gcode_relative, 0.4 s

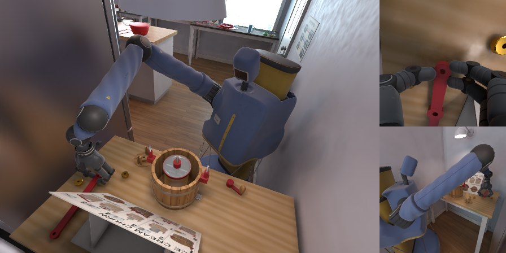R 873 14 25, 0 -1 -100, -73 68 -1, 20, tips 0 -23 159, 15 20 160, -15 18 160. Base. Camera 810 577 738, -44 -62 -65, -85 52 8

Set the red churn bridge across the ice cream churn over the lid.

G91 G1 X-9.4 Y-10.1 Z25.0 A0.0 B0.0 C0.0 S4.4
